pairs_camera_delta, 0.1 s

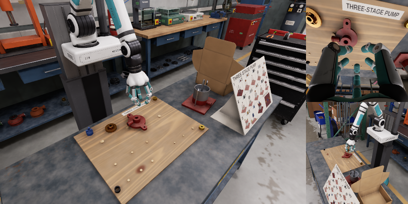R -57 -10 823, 15 87 46, 99 -10 -12, 47, tips 0 -32 146, 30 -10 147, 19 25 146, -19 25 146, -30 -10 146. Base. Camera 609, 1 -81 -59

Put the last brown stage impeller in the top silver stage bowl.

position x=-47 y=+23 z=-11 rotation rx=+1.2 ry=-1.3 rz=+2.6 grip=+1 thumb thumb_x=+0 thumb_y=+0 thumb_z=+0 index index_x=+0 index_y=+0 index_z=+0 middle middle_x=+0 middle_y=+0 middle_z=+0 ring ring_x=+0 ring_y=+0 ring_z=+0 little little_x=+1 little_y=+0 little_z=+0 | base forward=+0 left=+0 turn_left=+0.0
